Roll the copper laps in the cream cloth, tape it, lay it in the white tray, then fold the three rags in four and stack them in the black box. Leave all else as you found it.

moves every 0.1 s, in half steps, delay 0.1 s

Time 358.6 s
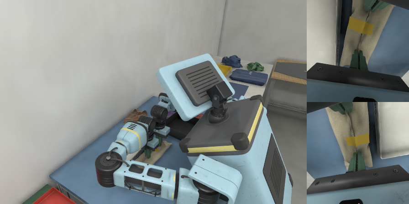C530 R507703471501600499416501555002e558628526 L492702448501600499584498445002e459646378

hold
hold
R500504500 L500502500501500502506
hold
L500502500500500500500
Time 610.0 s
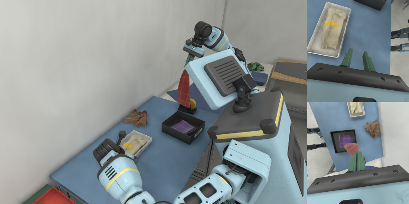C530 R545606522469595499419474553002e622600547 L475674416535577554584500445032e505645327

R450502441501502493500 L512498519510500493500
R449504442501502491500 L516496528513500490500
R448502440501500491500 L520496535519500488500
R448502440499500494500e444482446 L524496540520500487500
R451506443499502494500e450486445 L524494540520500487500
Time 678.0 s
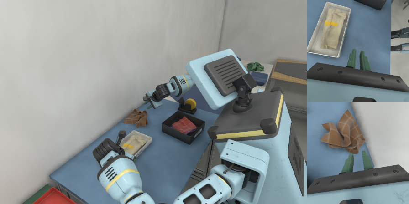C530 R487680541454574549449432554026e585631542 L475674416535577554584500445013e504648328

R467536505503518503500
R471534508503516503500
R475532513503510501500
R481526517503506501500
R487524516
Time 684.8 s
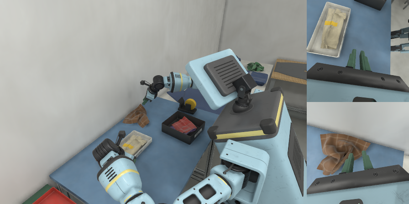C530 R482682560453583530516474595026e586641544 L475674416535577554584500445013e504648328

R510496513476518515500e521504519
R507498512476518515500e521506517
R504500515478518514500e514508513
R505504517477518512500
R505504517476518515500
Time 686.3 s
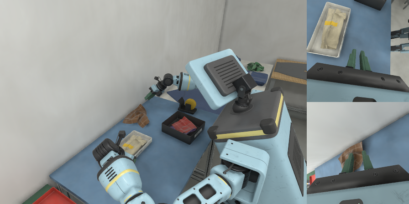C530 R487684573431572506557548567026e601652555 L475674416535577554584500445013e504648328

R505504517478518514500
R506504515481516512500
R505502511484512509500
R501500508490508507500
hold
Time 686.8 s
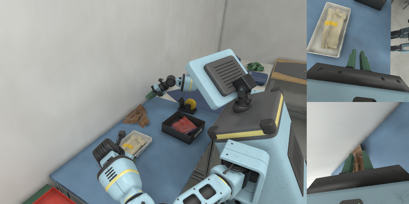C530 R488685577424565504559566547026e605655557 L475674416535577554584500445013e504648328

hold
hold
R496506502
R493512503
R485520504
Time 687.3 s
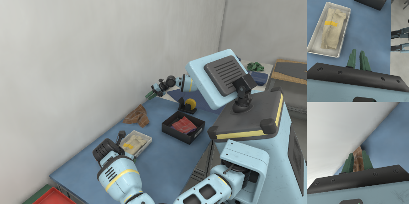C530 R487686578423564504559568545026e605656557 L475674416535577554584500445013e504648328

R478526505
R476530506
R476528506
R477524503
R479520502
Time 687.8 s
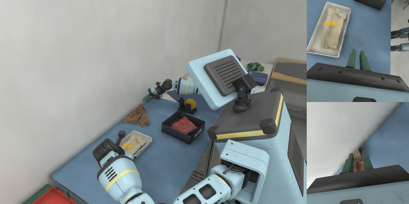C530 R481692579423564504559568545026e598659553 L475674416535577554584500445013e504648328

R479518502
R481516502
R487512501
R492508501
hold
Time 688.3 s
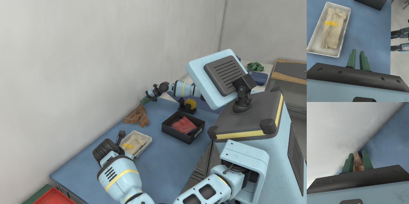C530 R477696579423564504559568545026e591661548 L475675416535577554584500445013e504648328

hold
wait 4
R501498502
hold
hold
hold
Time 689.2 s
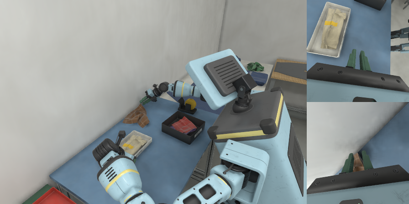C530 R477696579423564504559568545026e591661548 L475674416535577554584500445013e504648328

R497504499
R495506498
R490508498
R486510497
R484514498
R487514499
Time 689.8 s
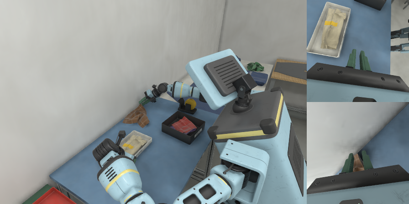C530 R475698579423564504558568545026e588661545 L475674416535577554584500445013e504648328

R489510500
R493506499
hold
hold
hold
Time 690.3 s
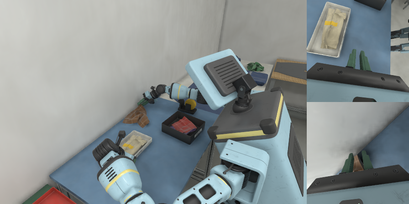C530 R472700579423564504558568545026e583662541 L475674416535577554584500445013e504648328

R501500502498500501492
hold
R500502500500500500492
hold
R500500500500500500496
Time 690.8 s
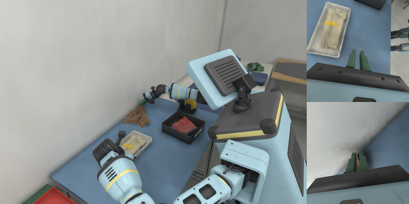C530 R472701579423564503558568544010e583662541 L475674416535577554584500445013e504648328

hold
R500498500500500500497
hold
R500500500
hold
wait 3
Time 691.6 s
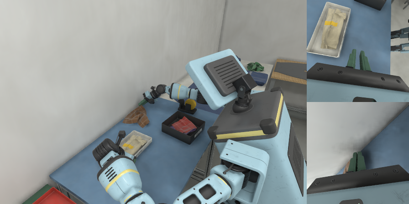C530 R472701579423564503558568544002e583662541 L475674416535577554584500445013e504648328

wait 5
R500498500 L501500502500500500519
R502494499 L502500504502500499500
R506486498 L504500505504500498500
R509482496 L505500507504500498500
R512474493 L506498508504500498500
R515468489 L507498510505500496500
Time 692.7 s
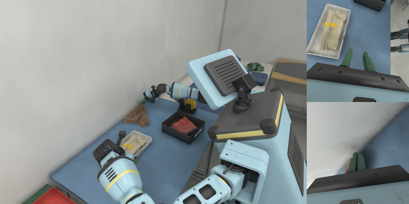C530 R473698578423564503558568544002e586661544 L476674417536575555584500445032e504648328

R515460485499500498500e532476528 L507500512507500495500
R514454483 L506500513507500495500
R515448478499500498500 L507498510505500496500
R516442476 L507498510506500498500
R516440476499502498500 L507498512507500497500
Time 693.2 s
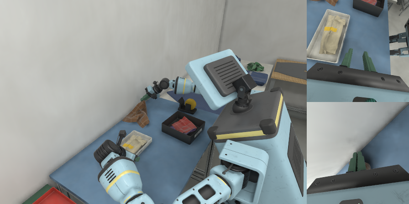C530 R477687574424565504559567544002e594656551 L477674420539571559584500445032e504649328

R515436474499502498500 L507498512507500495500
R517438473498500496500 L507500512505500496500
R517438473498500496500 L507500512506500498500
R517436473501502497500e511460506 L506498513507500497500
R516434471501502497500e511454504 L505498511507500495500
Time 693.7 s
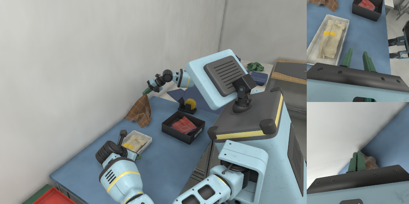C530 R482670567425566504561566543002e599647555 L479674423541566563584500445032e504650328

R514434468498502496500 L507500510507500495500e500498500
R516438467498502494500 L507500512505500496500
R518432466499502494500 L506496513506500498500
R517436464499504494500 L507500512507500495500
R517432464498504494500 L507498510507500495500
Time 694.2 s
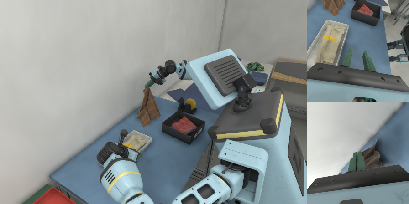C530 R487652559428569506565564541002e601636555 L481674427543561566584500445032e503650329

R516434462499502494500 L507500510505500496500
R518438462499504494500 L507498512506500498500
R518440462499504492500 L507498512507500497500
R519442459499504492500 L507498512507500495500
R519446457499506492500 L507500512505500496500
